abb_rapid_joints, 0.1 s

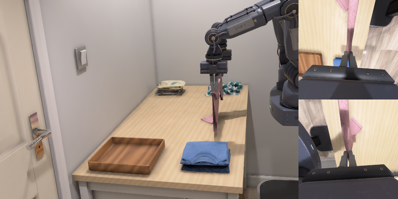R joints -66 48 -40 81 13 72 -61, 422 82 223, 0 0 -100, 100 0 0, 5. L joints 23 12 10 94 -23 70 -96, 422 374 224, 0 0 -100, -100 -1 0, 4. Torso joints 482. Base. Camera 257 1844 634, 29 -91 -28, -96 -28 -8
T_ROB_R: MoveAbsJ [-66.3,47.8,-39.9,80.6,12.7,71.6,-61.3], vmax, fine, tool0;
T_ROB_R: g_MoveTo 4.6;
T_ROB_L: MoveAbsJ [22.6,12.3,9.6,94.1,-23.0,70.1,-95.7], vmax, fine, tool0;
T_ROB_L: g_MoveTo 4.4;
Set_torso [481.5];
Set_base [0.0,0.0,0.0];

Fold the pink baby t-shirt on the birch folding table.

T_ROB_R: MoveAbsJ [-67.9,43.2,-41.1,83.5,10.6,73.1,-61.5], vmax, fine, tool0;
T_ROB_R: g_MoveTo 6.0;
T_ROB_L: MoveAbsJ [20.4,8.9,10.9,96.0,-22.5,72.8,-93.1], vmax, fine, tool0;
T_ROB_L: g_MoveTo 0.0;
Set_base [-0.1,-0.1,0.0];
